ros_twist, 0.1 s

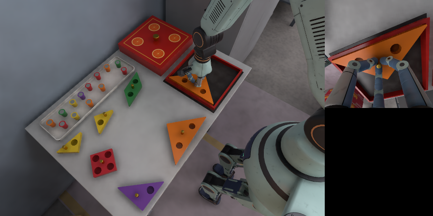R 380 -112 827, 0 0 -100, 62 -79 0, 6, tips 0 -11 146, 10 6 146, -10 6 146. Base. Camera 187 365 1514, 30 -37 -88, -79 -61 -1

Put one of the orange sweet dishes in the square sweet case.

twist: {linear: {x: -0.006, y: 0.006, z: -0.022}, angular: {x: 0.00, y: 0.00, z: 0.00}}
gripper: {position: 0.000}
thumb: {thumb_x: 0.000, thumb_y: 0.000, thumb_z: 0.000}
index: {index_x: 0.000, index_y: 0.000, index_z: 0.000}
middle: {middle_x: 0.000, middle_y: 0.000, middle_z: 0.000}
cmd_vel: {linear: {x: 0.000, y: 0.000}, angular: {z: 0.00}}
